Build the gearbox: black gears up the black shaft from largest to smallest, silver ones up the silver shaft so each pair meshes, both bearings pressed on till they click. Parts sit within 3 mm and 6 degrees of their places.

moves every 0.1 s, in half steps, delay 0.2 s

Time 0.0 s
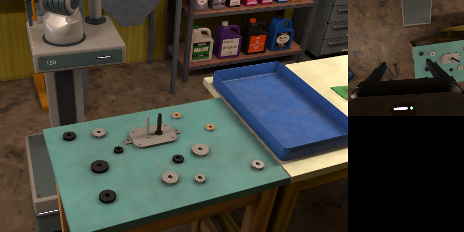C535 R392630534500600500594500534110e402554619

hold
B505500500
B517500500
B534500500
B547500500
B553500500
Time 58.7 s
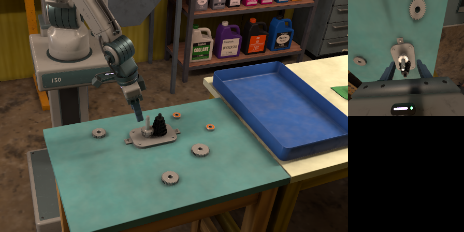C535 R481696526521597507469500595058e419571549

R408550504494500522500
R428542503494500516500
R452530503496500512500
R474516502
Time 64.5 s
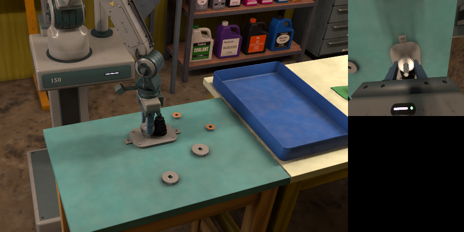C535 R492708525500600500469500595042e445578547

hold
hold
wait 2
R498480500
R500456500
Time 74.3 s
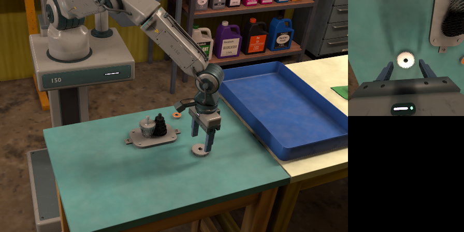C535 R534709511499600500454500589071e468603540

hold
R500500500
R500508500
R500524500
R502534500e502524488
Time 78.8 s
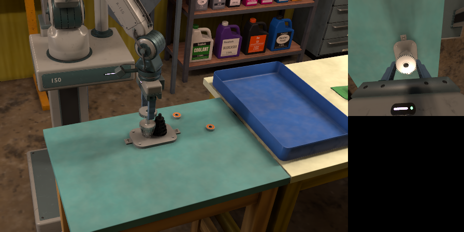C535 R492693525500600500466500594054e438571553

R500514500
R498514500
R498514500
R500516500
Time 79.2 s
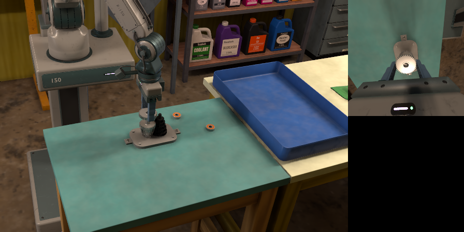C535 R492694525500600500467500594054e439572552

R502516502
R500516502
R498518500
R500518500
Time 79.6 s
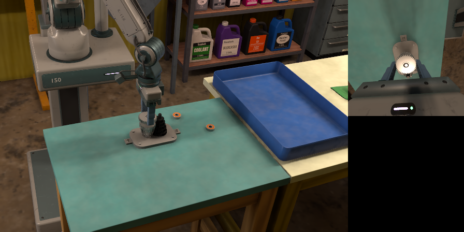C535 R492698525500600500466500594054e440574551

R500512500
hold
hold
R500502500500500500515
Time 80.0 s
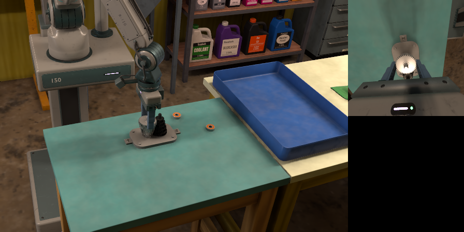C535 R492702525500600500466500594054e442576549

hold
hold
hold
R498498500
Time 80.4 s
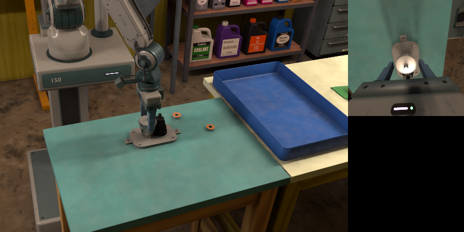C535 R492702525500600500466500594069e442576549

hold
hold
hold
R502480500
R508460502
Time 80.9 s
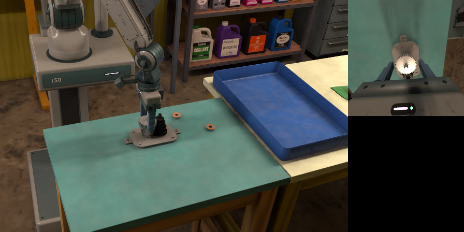C535 R492702525500600500466500594069e442576549

R536458511500498500500
R566472521500498500479
R590494527
R595512532500498500500
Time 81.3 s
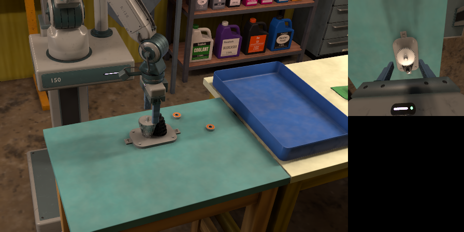C535 R497695526500600500466500594067e441573552

R595526532
R596532530500498500500
R596534530500496500500
R594536530
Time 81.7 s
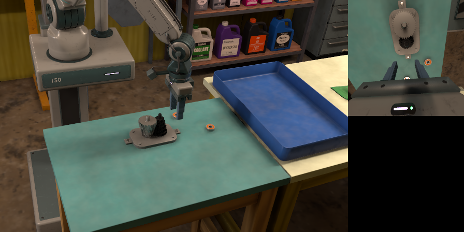C535 R517698533500600500465500594048e454579552

R590538529
R582536527500498500500
R564528521
R546520513
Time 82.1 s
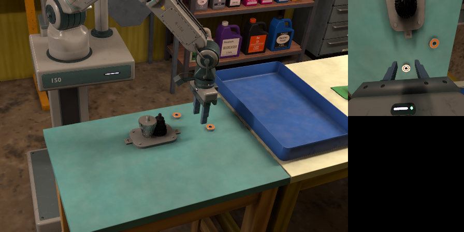C535 R535705538500600500463500593048e469590552

R522510506
hold
R500500500
hold
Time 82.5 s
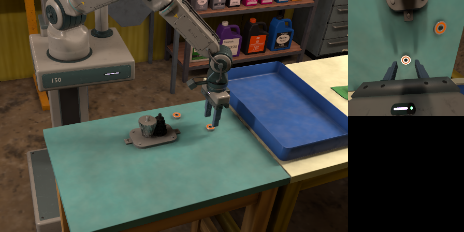C535 R545710541499600500462500593048e477597553

hold
hold
R500514500
R500530500
R500538500
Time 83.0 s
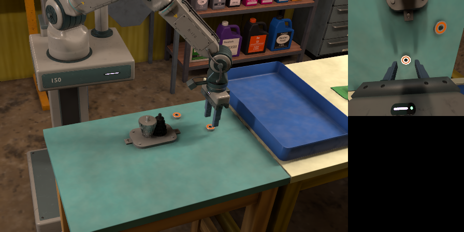C535 R545710541500600500462500593048e477597553

R500530498
R500518498
R500506500
hold
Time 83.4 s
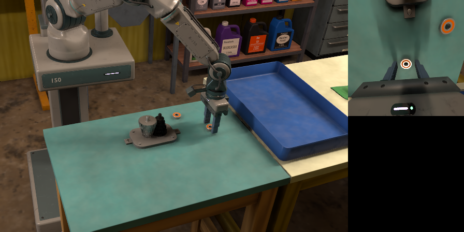C535 R545716541499600500462500593048e480601552

R498498500500500500460
R500498500500500500460
R500500500500500500460
R500500500500500498490
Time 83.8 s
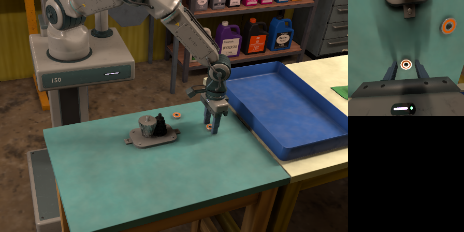C535 R545717541500600500462500593033e480601552

R500500500500500498490
R500500500500500500490
hold
hold
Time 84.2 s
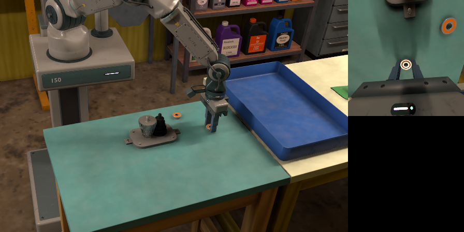C535 R545717541500600500462500593029e480601552

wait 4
R500502500
hold
hold
R498478500
R494452498
R474428492
R452418485e440438497
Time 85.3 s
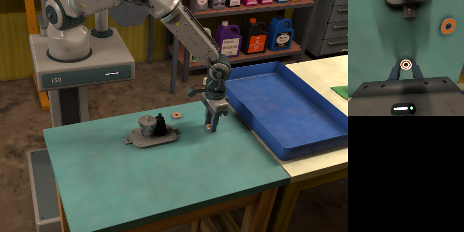C535 R545716541500600500462500593029e479600553

R430422481
R412436475
R400456472
R396470470
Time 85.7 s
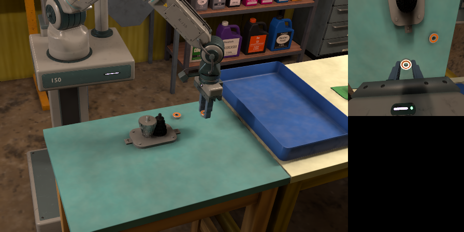C535 R536700539500600500462500593029e468588553

R397484468
R400494470
R420502477
R444504483
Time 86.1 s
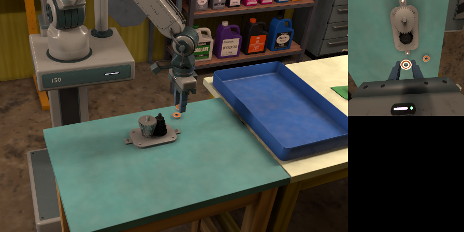C535 R514693532500600500462500593029e451577553

R470504492
hold
hold
hold
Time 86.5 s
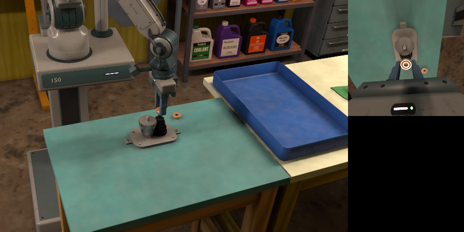C535 R501693529500600500463500593029e444573553

hold
R500504498
R500510498
R500516500
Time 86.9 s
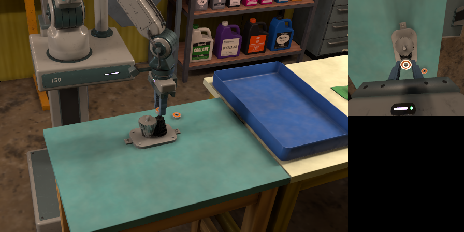C535 R501693529500600500462500593029e444573553

R500518500
R500520500
R500518500
R500512500
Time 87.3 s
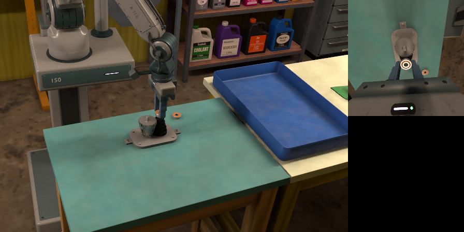C535 R501696529500600500462500593029e445575552

hold
hold
R500510500
R500514500
R500516500
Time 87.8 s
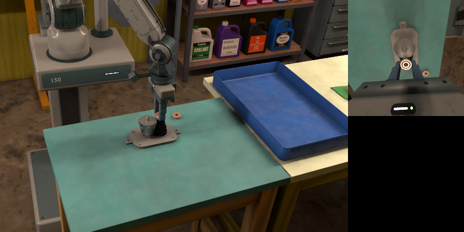C535 R501698528500600500462500593029e446576551

R500520500
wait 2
R500512500
R500504500
R500500500
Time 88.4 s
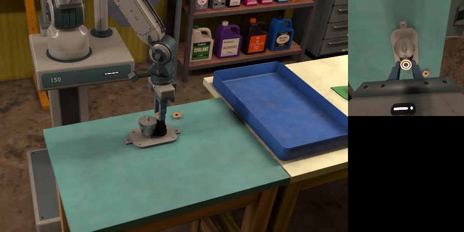C535 R501698528500600500463500593029e446576551

R500498500
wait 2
R500504500
R500510500
R500516500
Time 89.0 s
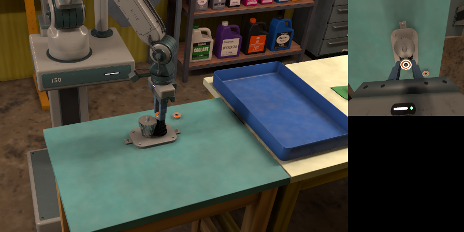C535 R501698528500600500462500593029e446576551

R500522500
R500528500
R500532500
R500532500
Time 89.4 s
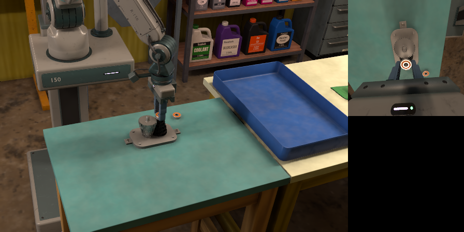C535 R501698528500600500462500593029e446576551

hold
hold
R500514500
R500504500500498500512
R500502500
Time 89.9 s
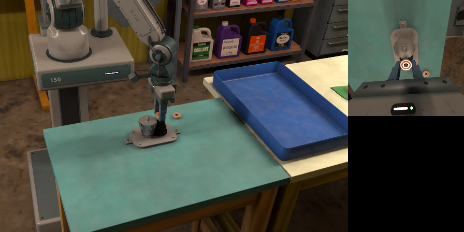C535 R501699529500600500463501593029e446576551

R500502500500500500500
hold
R498498500
R498488500
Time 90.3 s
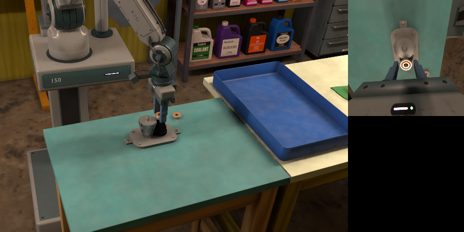C535 R502699529500600500462500592041e446576551

R500478500
R500480500
R500488500
hold
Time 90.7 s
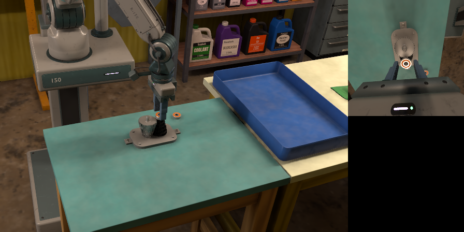C535 R501697529500600500462500593041e445575552

hold
R500500500500500500473
hold
hold
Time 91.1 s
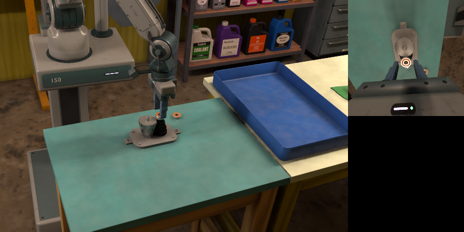C535 R501695529500600500462500593041e445574553

hold
R500502500
R500506500
R500512500
R500518500
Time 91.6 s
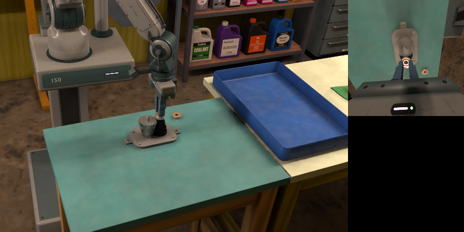C535 R501695529500600500462500593014e445574553

R500522500
R500530500
R500540500
R500542500
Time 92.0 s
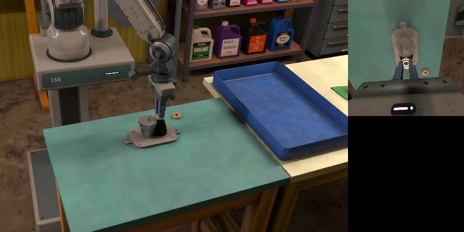C535 R501697528500600499462501593014e446575552

hold
hold
R500518500
R500500500502500500527
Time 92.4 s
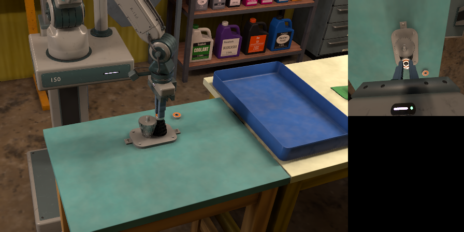C535 R501697528500600499462501593014e446575552

R500496500
R500494500
hold
R500500500
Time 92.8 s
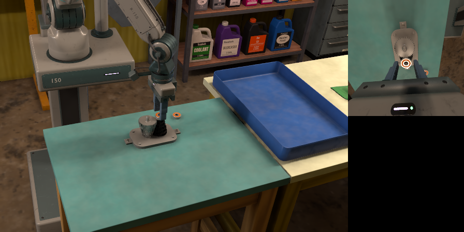C535 R501696529500600500462500593041e445575552

R500508500
R500512500
R500512500
R500508500
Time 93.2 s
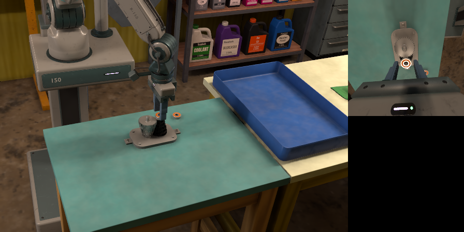C535 R501697529500600500462500592041e445575552

hold
R500502500
R500502500500500500460
hold
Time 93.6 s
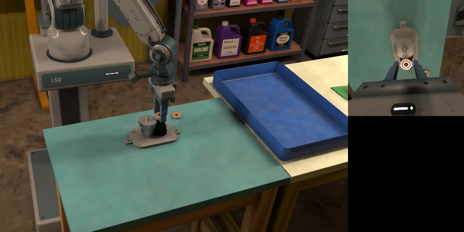C535 R502698528500600500462500592041e446576551

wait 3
R500498500
R500494500
hold
hold
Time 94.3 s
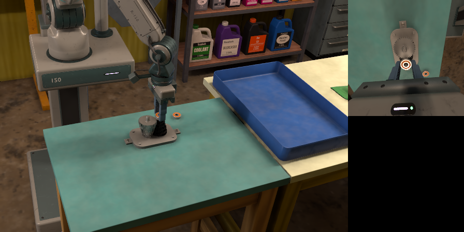C535 R501699529500600500462500593029e446576551

R500494500500500500518
hold
hold
hold
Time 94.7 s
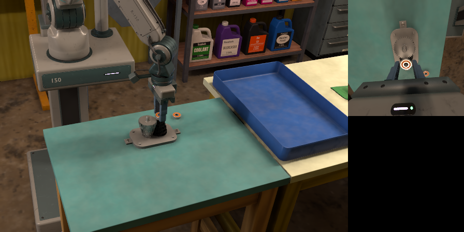C535 R502698529500600500462500593047e446576551

hold
hold
R500478500
R504458506
R517464534
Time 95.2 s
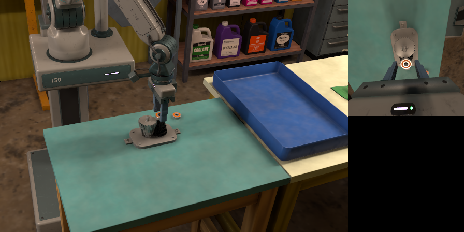C535 R501698529500600500462500593047e446575551

R533490563
R545526577
R545554579
R539568575
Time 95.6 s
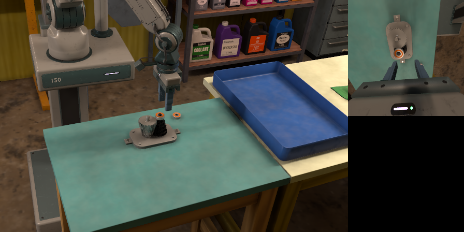C535 R507692537500600500462500593047e446572556

R537566571
R529554554
R519540536500500500500
R510520518
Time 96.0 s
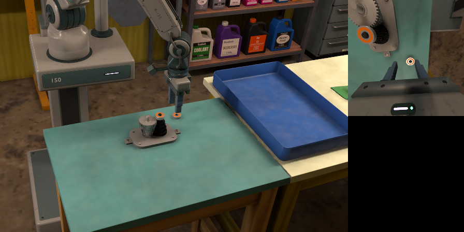C535 R515706553500600500462500593047e460577559

hold
hold
R498500500
R498502500
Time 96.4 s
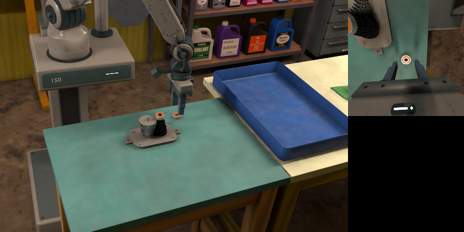C535 R517710556500600500462500593047e466580560

R500516500
R500530500
R500536500
R500530498
